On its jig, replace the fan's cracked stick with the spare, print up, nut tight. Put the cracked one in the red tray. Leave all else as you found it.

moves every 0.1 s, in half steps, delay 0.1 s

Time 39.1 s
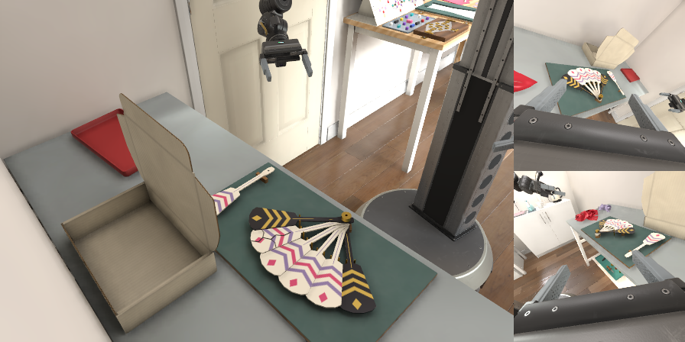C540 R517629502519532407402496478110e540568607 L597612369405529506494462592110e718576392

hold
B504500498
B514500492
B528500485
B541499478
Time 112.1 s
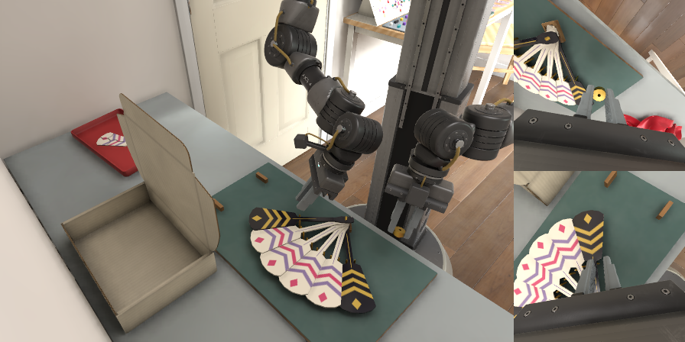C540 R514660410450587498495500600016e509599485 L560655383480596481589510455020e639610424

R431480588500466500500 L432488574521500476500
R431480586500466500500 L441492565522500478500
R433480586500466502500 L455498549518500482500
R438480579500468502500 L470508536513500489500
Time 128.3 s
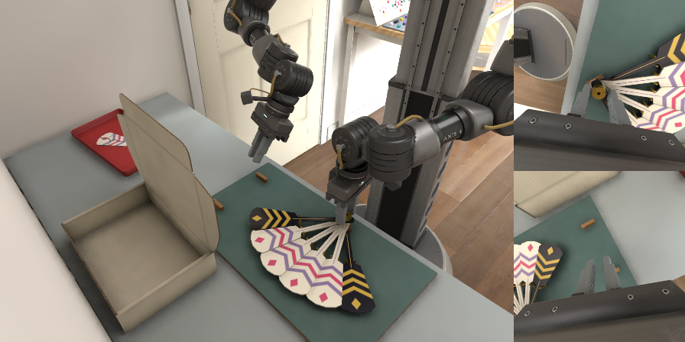C540 R490653440455586478456500590016e488593524 L543668402500600501449501414031e608601411

L500500500498382500500
L500500498498380500500
L500500498498380500500
L500498500500382500500
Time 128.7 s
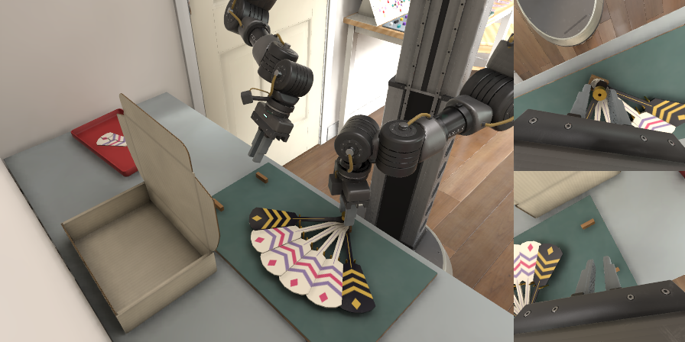C540 R490653440455586478456500590016e488593524 L543668401500600500530500405031e613605419

L500498502500382500500
L500498500498386500500
L500500500498420500500
L500500500498458500500
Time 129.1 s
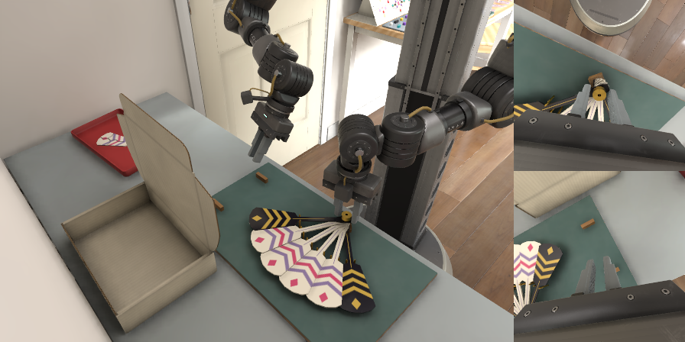C540 R490653440455586478456500590016e488593524 L543667402500600500586500449031e615606423

L500500500500484502500
L500500500
L500500500500500500500
hold
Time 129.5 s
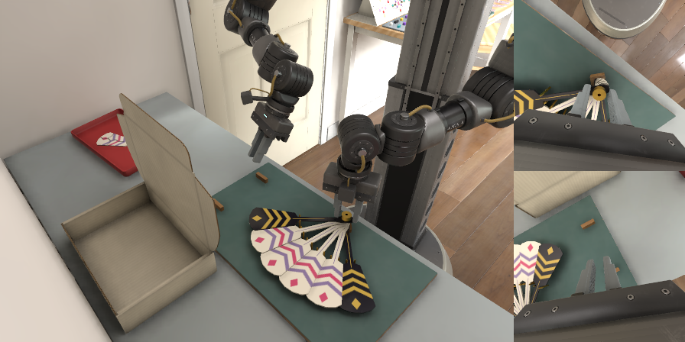C540 R490653440455586478456500590016e488593524 L543667402500600500590500456031e616606424

hold
L500500500500500500469
hold
hold
hold
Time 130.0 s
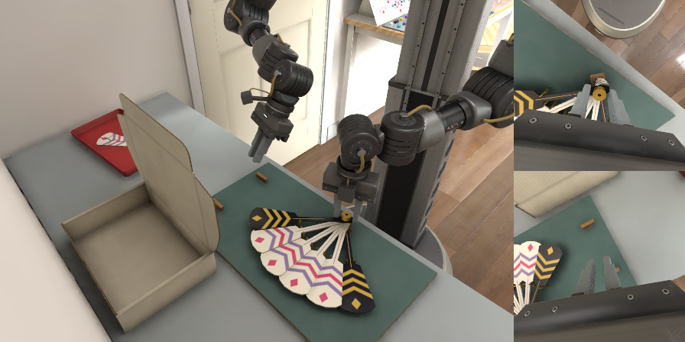C540 R490653440455586478456500590016e488593524 L543667402500600500590500456022e616606424

hold
hold
L500500500500526500500
L500500500500570500500
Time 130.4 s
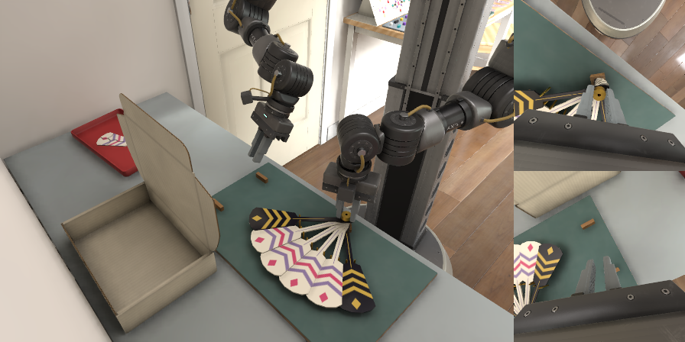C540 R490653440455586478456500590016e488593524 L543667402500600500587500451020e616606423

L500500500500604500500
L500500500500618500500
L500500500500620500500
L500500500500620500500e478488466
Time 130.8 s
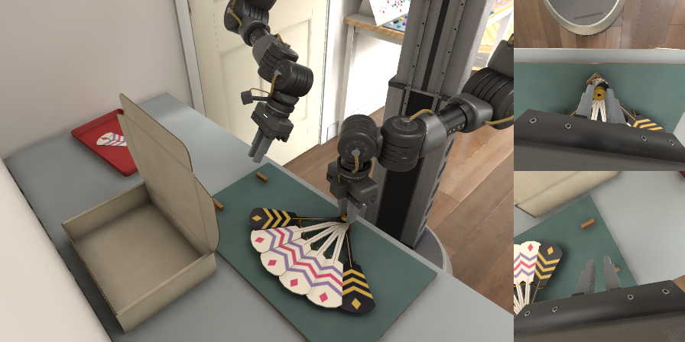C540 R490653440455586478456500590016e488593524 L543667402500600500528500404020e613605420

L500500500500618500500
L500500500500620500500
L500500500500620500500
L500500502500620500500
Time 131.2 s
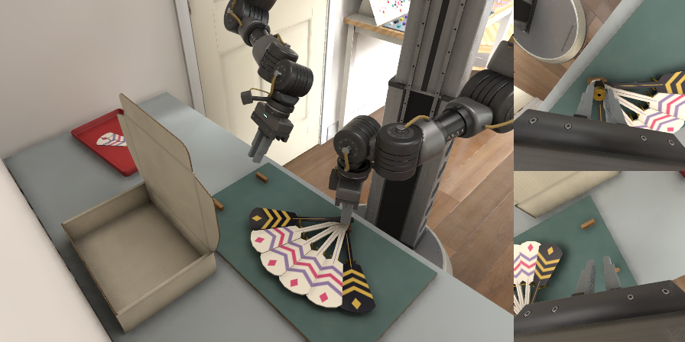C540 R490653440455586478456500590016e488593524 L543667401500600500447500415020e609602412

L500500502498618500500
L500500502500618500500
L500500502500618500500
L500500502500618500500e487476457
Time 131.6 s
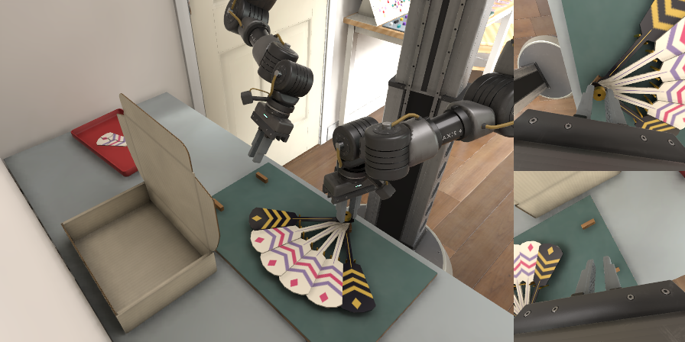C540 R490653440455586478456500590016e488593524 L543667401500600500402500482020e606596400

L500500502500620500500
L500500502500620500500
L500500502500620500500
L500500502500618500500
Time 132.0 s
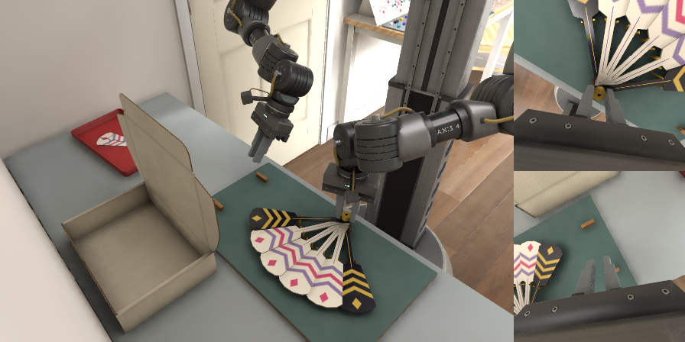C540 R490653440455586478456500590016e488593524 L543668401500600500421500561020e604591392

L502500502500620500500
L500500502500620500500e489478475
L500500502500620500500
L500500502500620500500
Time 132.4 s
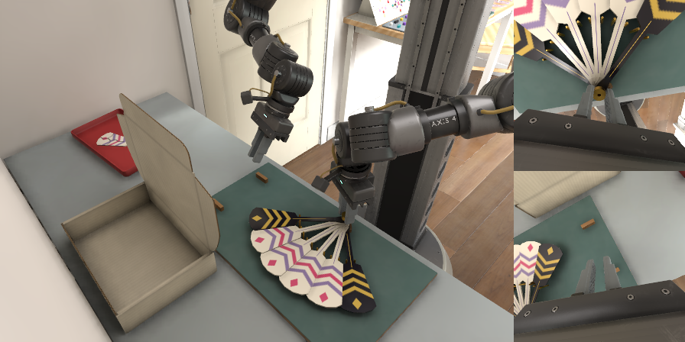C540 R490653440455586478456500590016e488593524 L543668402500600500492500600020e601586386

L500500502500620500500
L500500500500620500500
L500500500500620500500
L500500500500620500500
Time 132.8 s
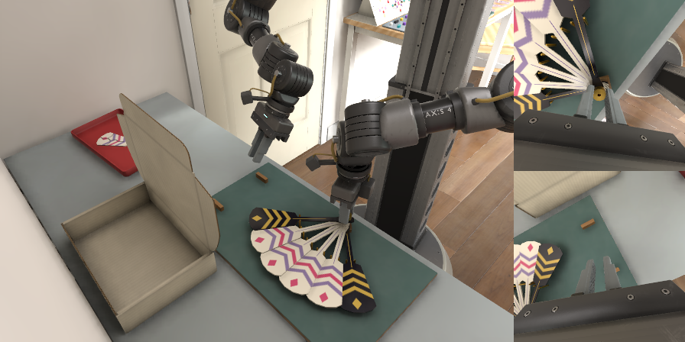C540 R490653440455586478456500590016e488593524 L543668402499600500569500572020e598580381

L500500500500598500500e476466481
L500500500500558500500
L500500500500524500511e487482491
hold
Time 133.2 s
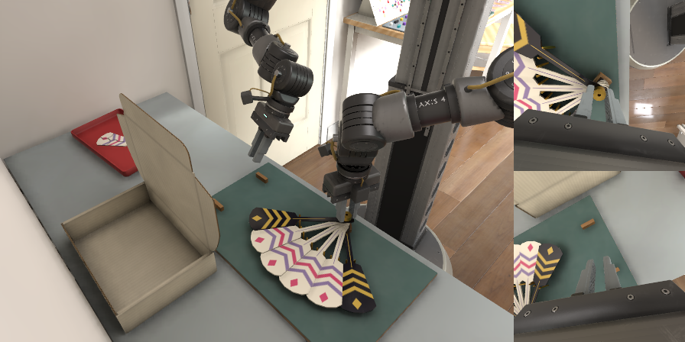C540 R490653440455586478456500590016e488593524 L543668402500600500594500533020e595575378

L500500500500502500500
hold
hold
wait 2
L500500500500454500500
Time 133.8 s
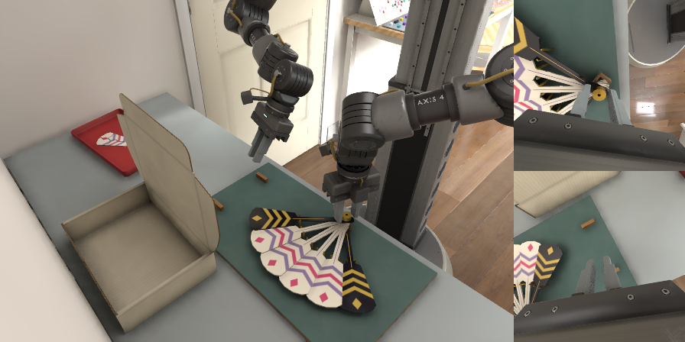C540 R490653440455586478456500590016e488593524 L543668402500600500595500532031e594575378

L500500500500408500500
L502500500500382500500
L502500500500380500500
L502500500500380500500
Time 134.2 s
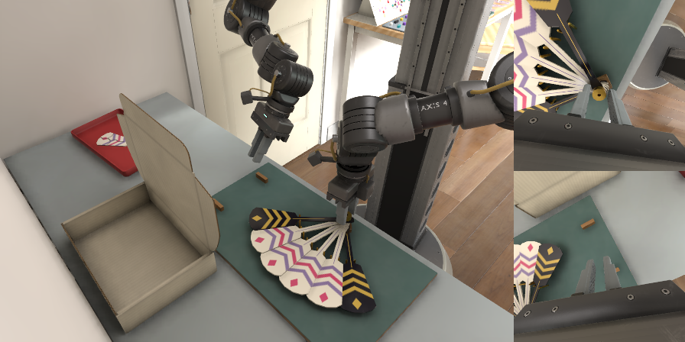C540 R490653440455586478456500590016e488593524 L543668402500600500550500587031e597579380

L500500500500380500500
L498500500500382500500e517532526
L500502500500382500500
L500502500500380500500
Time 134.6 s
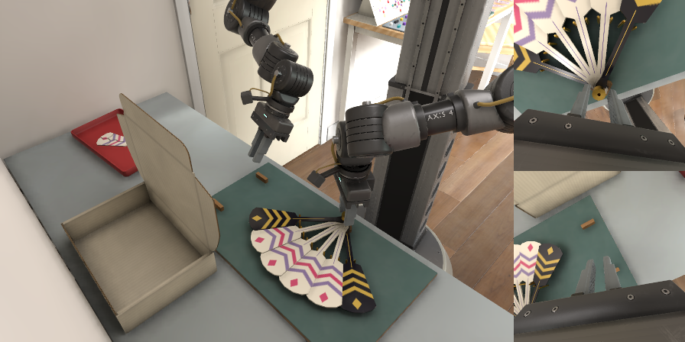C540 R490653440455586478456500590016e488593524 L543668402500600500470500595031e601585385

L500500500500380500500
L500500500500380500500
L502500500500380500500
L500500500500382500500e512526537
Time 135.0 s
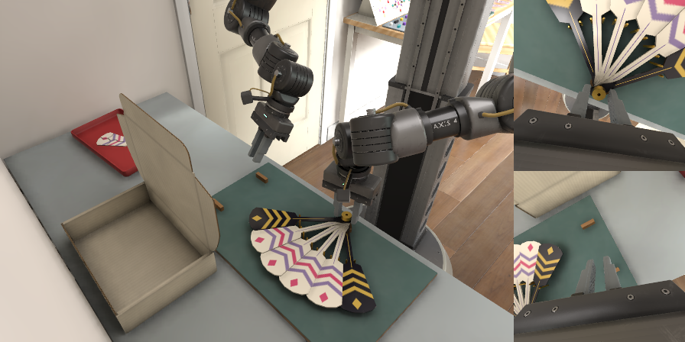C540 R490653440455586478456500590016e488593524 L543668401500600500409499542031e603590390

L500500502500380500500
L500500502500382500500
L502500500500380500500
L500500500500380500500e512528553
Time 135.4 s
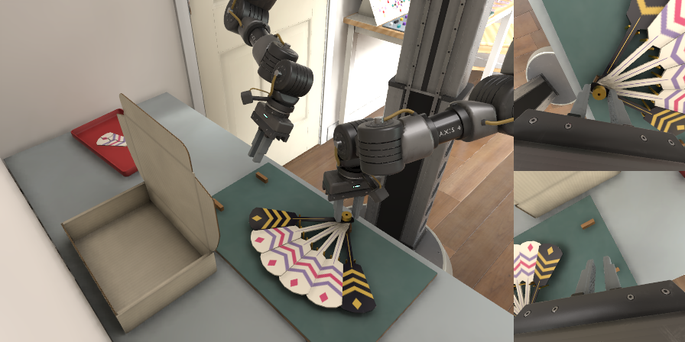C540 R490653440455586478456500590016e488593524 L543667402499600501408500461031e606595399

L498500500500380500500e519538578
L500500500500380500500e523538586
L504500502500380498500
L502500500498382498500
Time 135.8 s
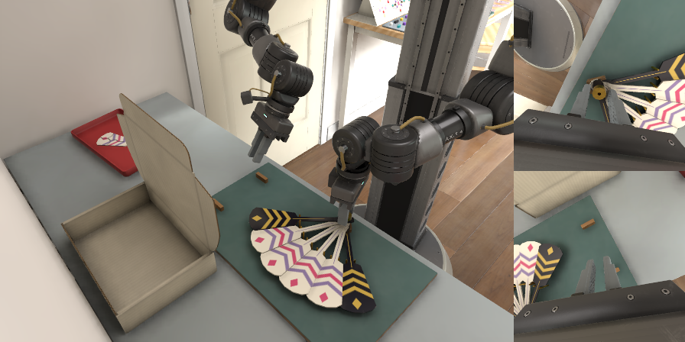C540 R490653440455586478456500590016e488593524 L543668402500600501468501405031e609602413

L500500500498382500500
L500500498498380500500
L500500500498380500500
L498498500498382500500
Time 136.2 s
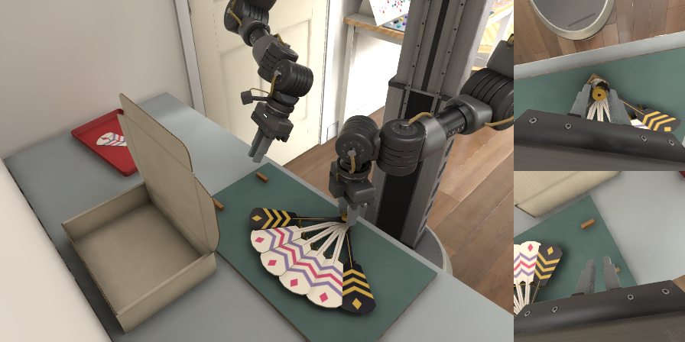C540 R490653440455586478456500590016e488593524 L543668402501600500549500413031e613605421

L500498500498390502500
L500500502500420502500
L500500500500454500500
L500500500500482500500
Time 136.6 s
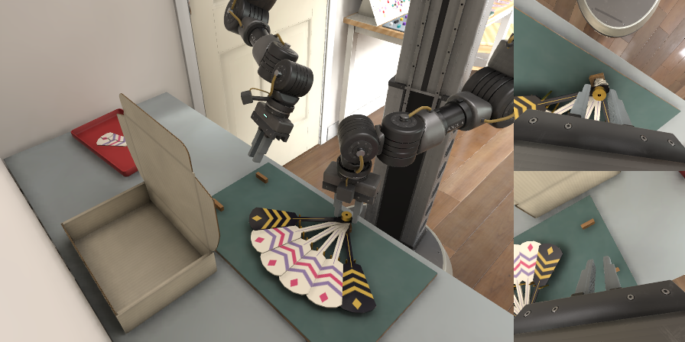C540 R490653440455586478456500590016e488593524 L543668402500600500589500454031e616606423

hold
L500500500
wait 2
L500500500500500500469
hold
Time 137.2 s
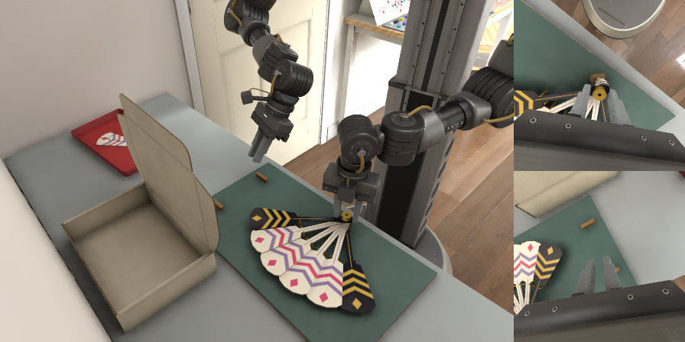C540 R490653440455586478456500590016e488593524 L543668402500600500590500456031e616606423

hold
hold
L500500500500526500500
L500500500500570500500
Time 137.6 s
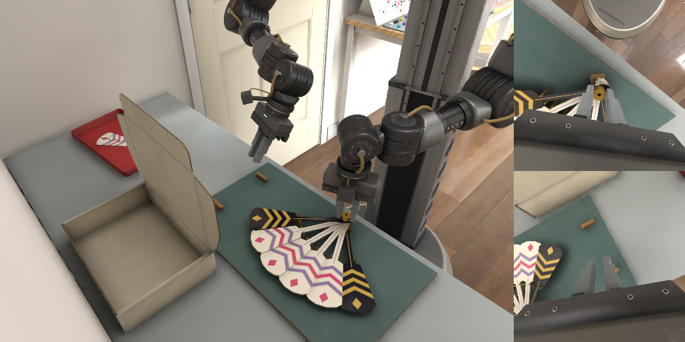C540 R490653440455586478456500590016e488593524 L543668402500600500589500455020e615606423

L500500500500606500500
L500500500498618500500
L500500500498618500500e483488470
L500500500500620500500
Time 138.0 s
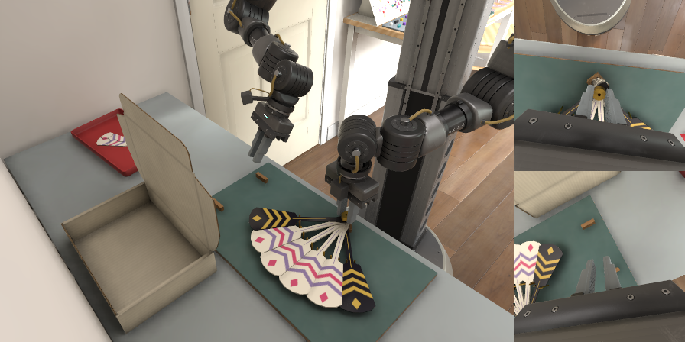C540 R490653440455586478456500590016e488593524 L543668402500600500538500408020e613605419

L500500500500620500500
L500500500500620500500
L500500500500620500500
L500500500500618500500
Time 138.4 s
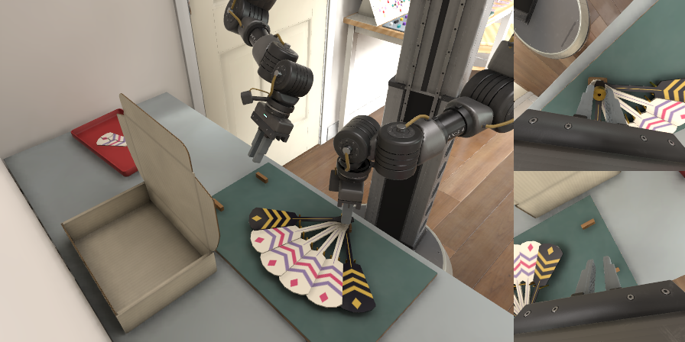C540 R490653440455586478456500590016e488593524 L543668402499600500457500410020e609601411

L500500502498618500500
L500500502498620500500
L500500502500620500500
L500500502500620498500e487476455
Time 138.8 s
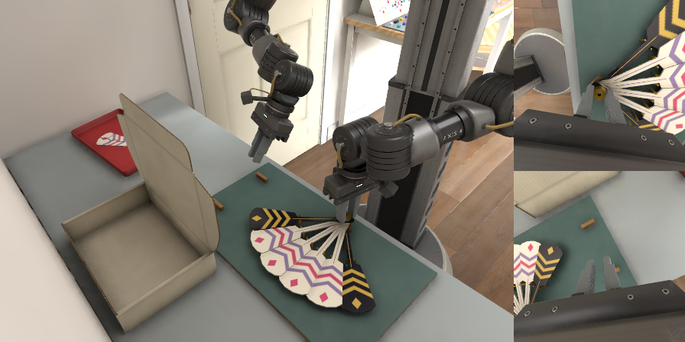C540 R490653440455586478456500590016e488593524 L543668401499600500404499472020e606596400

L500500502500618500500
L500500502500620500500
L502500502500620500500
L502500502500620500500
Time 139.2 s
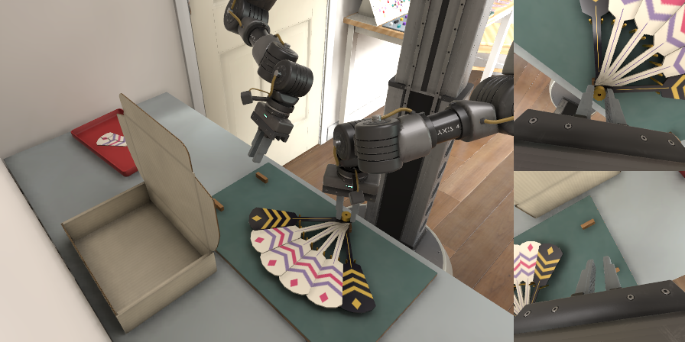C540 R490653440455586478456500590016e488593524 L543668401500600500415500552020e603591392

L500500502500620500500
L500500502500620500500e487476475
L500500502500620500500
L500500502500618500500
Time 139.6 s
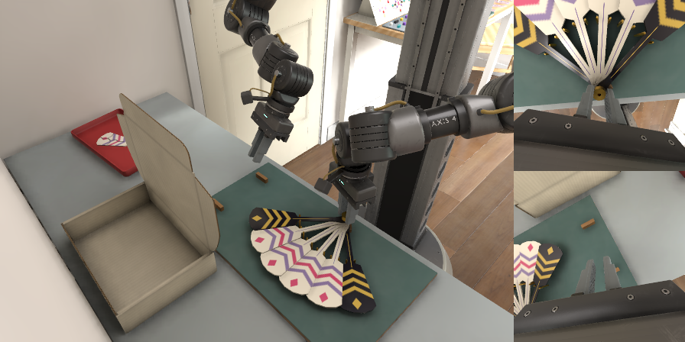C540 R490653440455586478456500590016e488593524 L543668402499600500482500598020e601586386

L500500500500618498500
L500500500500620498500
L500500500500620500500e484476482
L500500500500620500500
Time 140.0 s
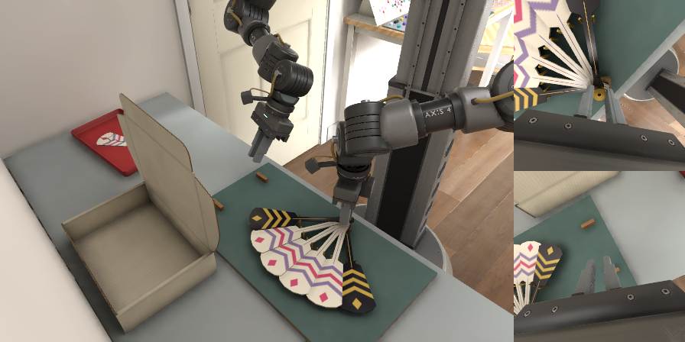C540 R490653440455586478456500590016e488593524 L543668402500600500561500579020e598580381

L500500500500598500500e480470482
L500500500500560500500
L500500500500526500511
hold
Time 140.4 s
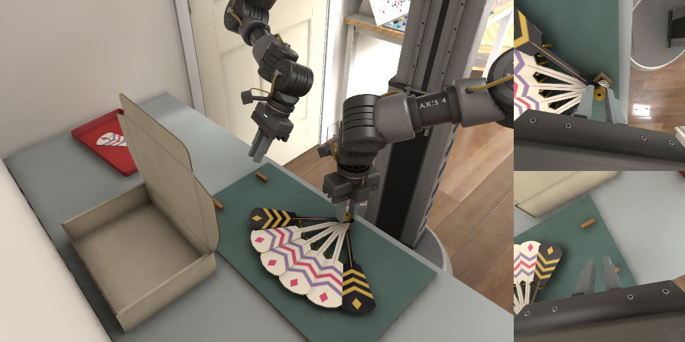C540 R490653440455586478456500590016e488593524 L543668402499600500594501534020e595576378

hold
hold
L500500500
hold
hold
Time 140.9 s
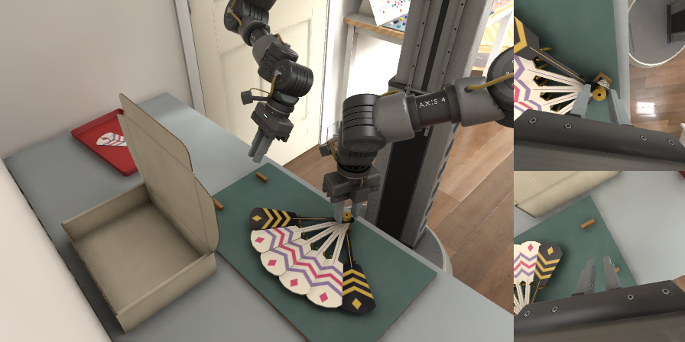C540 R490653440455586478456500590016e488593524 L543668402499600500595501532031e595576378

L500500500500454500500
L500500500500408500500
L500500500500382500500
L500500500500380500500
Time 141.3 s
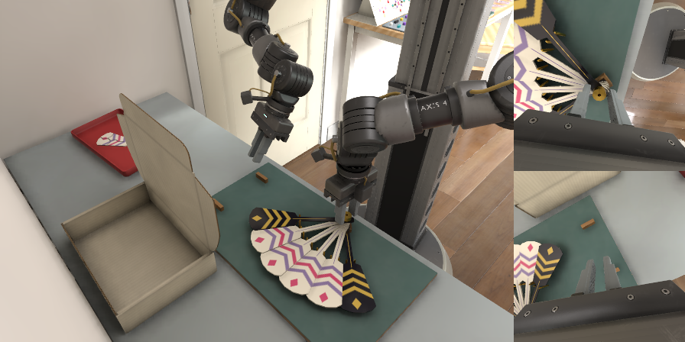C540 R490653440455586478456500590016e488593524 L543668402500600500567500574031e597579381

L500500500500380500500
L500500500500380500500
L500500500500380500500
L500500500500380500500
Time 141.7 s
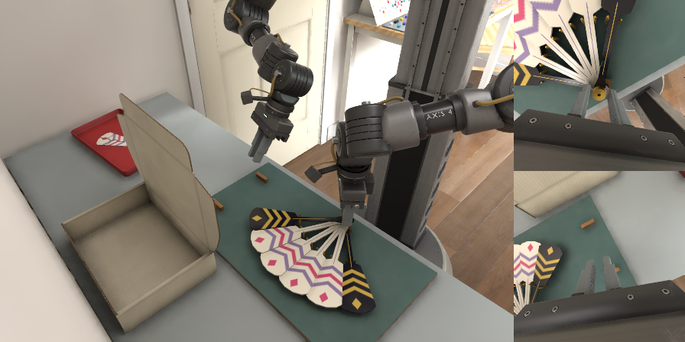C540 R490653440455586478456500590016e488593524 L543668402500600500490500599031e600584385

L500500500500380500500
L502500500500380500500
L502502500500380500500
L500502500500382500500e514528535
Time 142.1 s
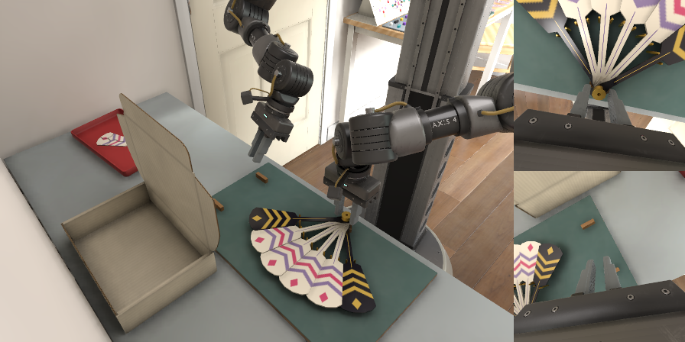C540 R490653440455586478456500590016e488593524 L543668402500600500419499559031e603589390

L500500500500382500500
L500500502500380500500
L500500500498382500500
L500500500500380500500
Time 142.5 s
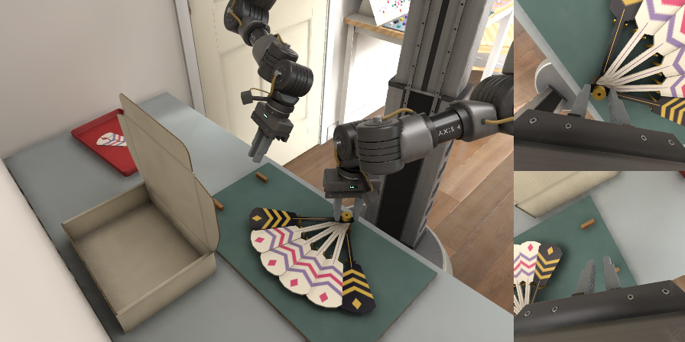C540 R490653440455586478456500590016e488593524 L543668402500600500402500481031e605595397

L498498500500380500500e513532561
L500500500500382500500e521540584
L502502502500380498500
L504500502500382498500
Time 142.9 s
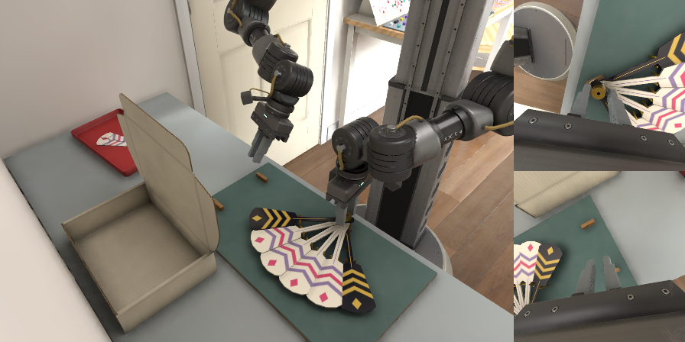C540 R490653440455586478456500590016e488593524 L543668402500600501449501414031e609601411

L500498500498380500500
L500500500498380500500
L500500500498382500500
L500500500498382500500
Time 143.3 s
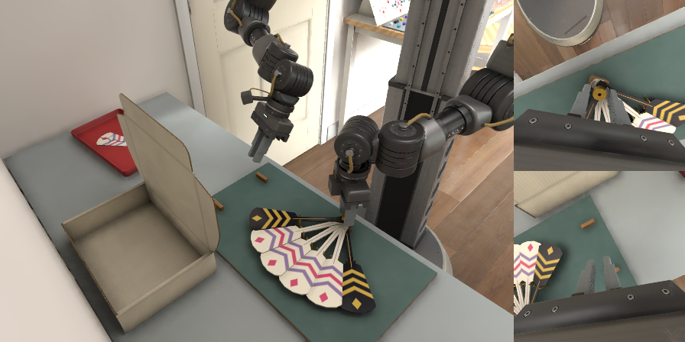C540 R490653440455586478456500590016e488593524 L543668402500600501529500404031e613605420

L500500500498382502500
L500500500498388502500
L500500500500420500500
L500498500500456500500
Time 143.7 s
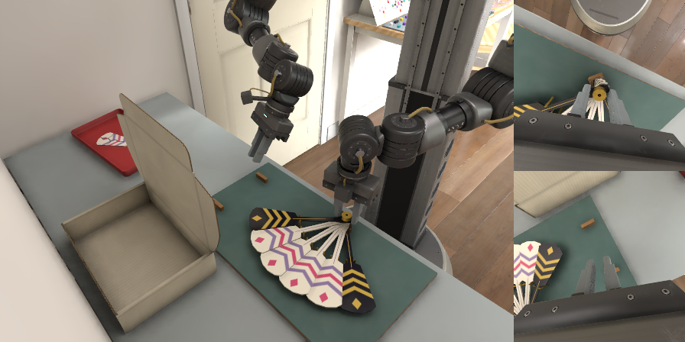C540 R490653440455586478456500590016e488593524 L543668402500600500586500449031e616606423

L500500500500482500500
hold
L500500500
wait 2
L500500500500500500469
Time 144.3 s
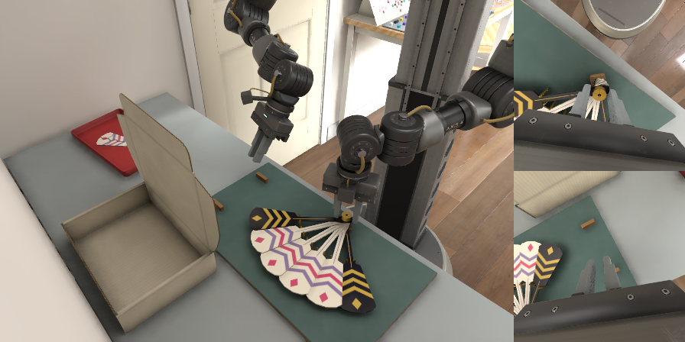C540 R490653440455586478456500590016e488593524 L543668402500600500590500456031e616606424

hold
hold
hold
hold
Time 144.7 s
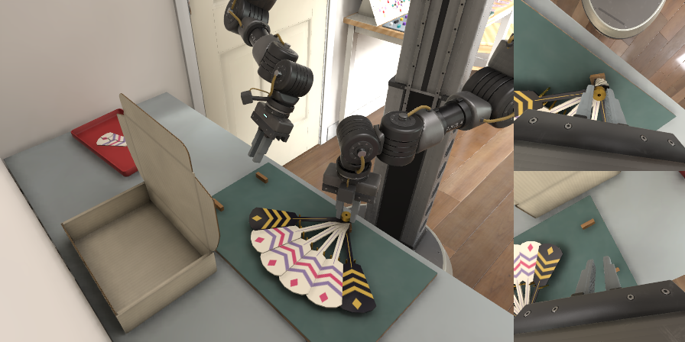C540 R490653440455586478456500590016e488593524 L543668402500600500590500456020e616606424

hold
L500500500500526500500
L500500500500570500500
L500500500500604500500
L500500500500618500500
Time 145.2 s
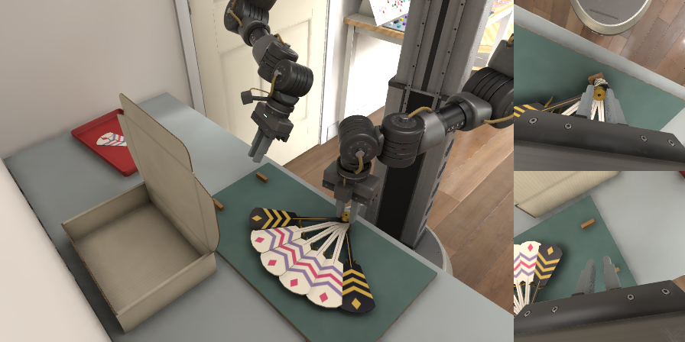C540 R490653440455586478456500590016e488593524 L543668402500600500565500424020e615606422

L500500500500618500500
L500500500500620500500e480488468
L500500500500620500500
L500500500500620500500
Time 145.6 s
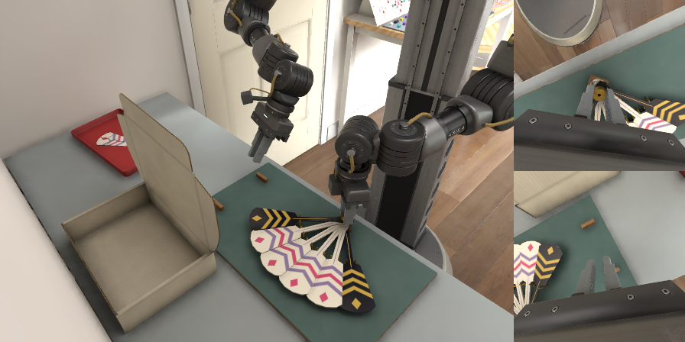C540 R490653440455586478456500590016e488593524 L543668402500600500487500401020e611603416

L500500500500620500500
L500500502500620500500
L500500502500618500500
L500500502500618500500
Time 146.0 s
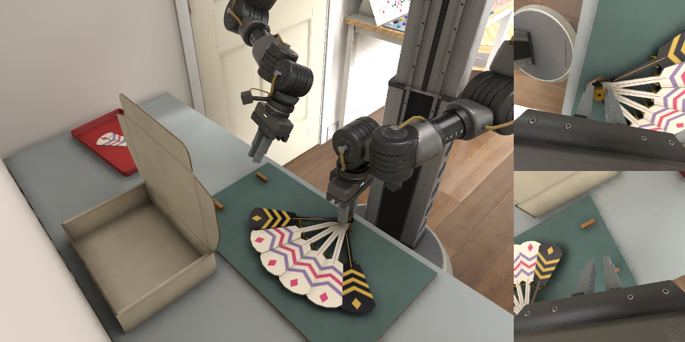C540 R490653440455586478456500590016e488593524 L543668401500600500418500443020e607599407

L500500502500608500500
L500500502500586500500
L500500502500568500500
L500500502500560500500
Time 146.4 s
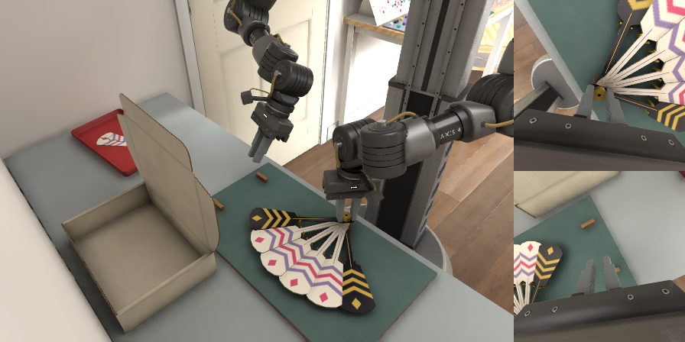C540 R490653440455586478456500590016e488593524 L543668401500600500400500504020e605595398

L500500502500558500500
L500500502500558500500
L500500502500560500500e496492486
L500500502500560500500
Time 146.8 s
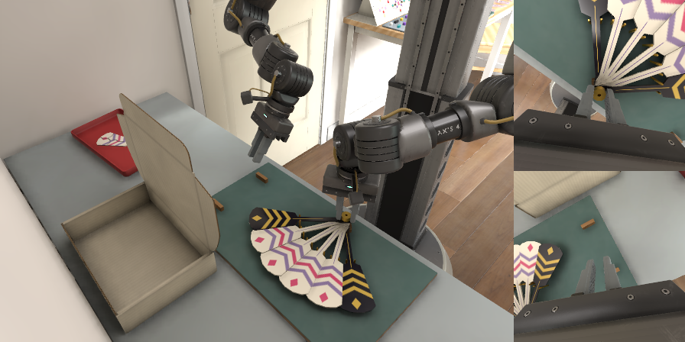C540 R490653440455586478456500590016e488593524 L543668401500600500410500544020e604593394

L502500502500558500500
L502500502500558500500
L500500502500560500500
L500500502500560500500
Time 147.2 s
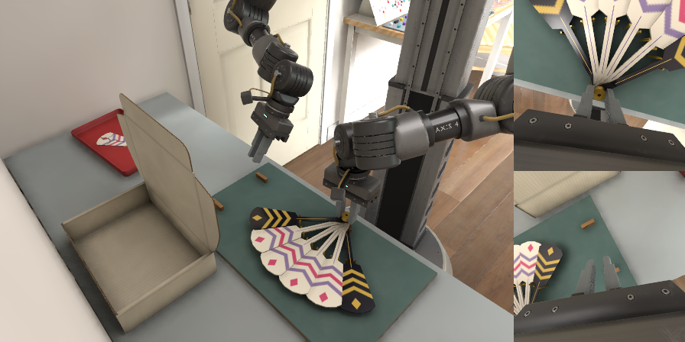C540 R490653440455586478456500590016e488593524 L543668401500600500436500577020e603590391

L500500502500560500500
L500500502500560500500
L500500502500552500500
L500500502500536500500
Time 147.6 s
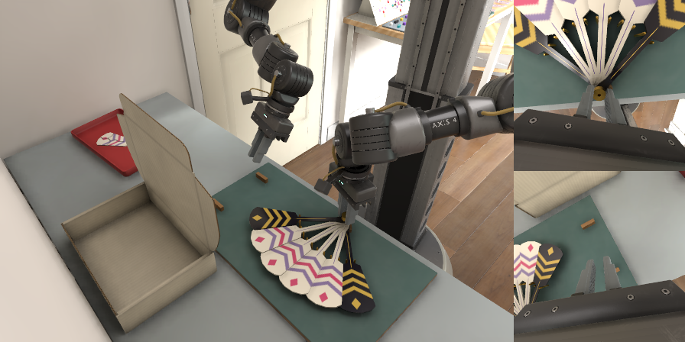C540 R490653440455586478456500590016e488593524 L543668401499600500470500596020e602588387

L500500502500524500500
L500500502500522500500
L500500502500522500500
L500500502500520500500
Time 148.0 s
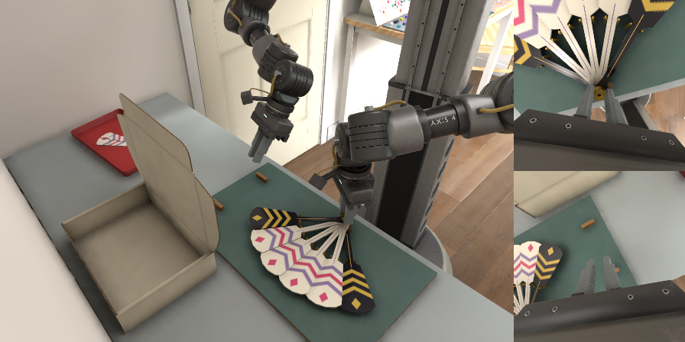C540 R490653440455586478456500590016e488593524 L543668402499600500486500599020e601586386

L500500500500494500500
hold
hold
hold
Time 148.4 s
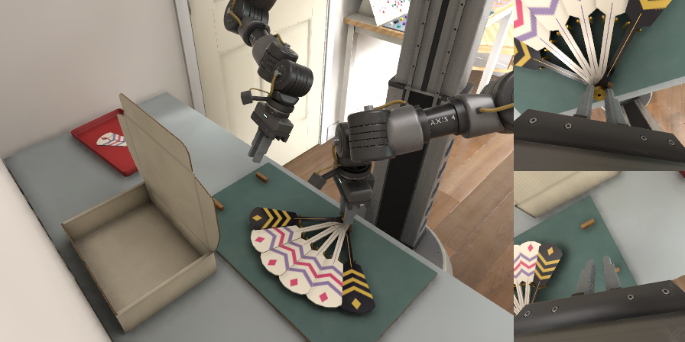C540 R490653440455586478456500590016e488593524 L543668402499600500485500599020e601586386

hold
L500500500500496500525
hold
hold
hold
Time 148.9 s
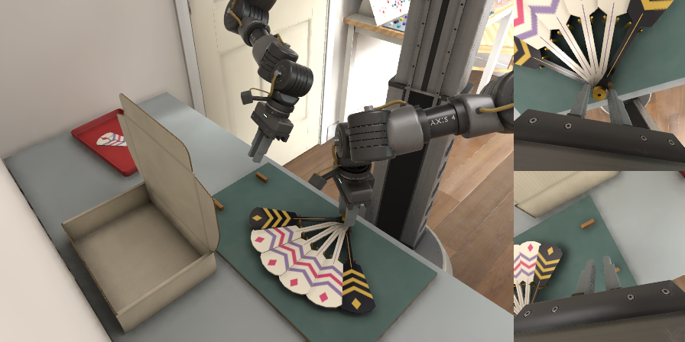C540 R490653440455586478456500590016e488593524 L543668402499600500483500599045e601587386

hold
hold
L500488500
L500466500e492484485
L502442498498500502500e492466461
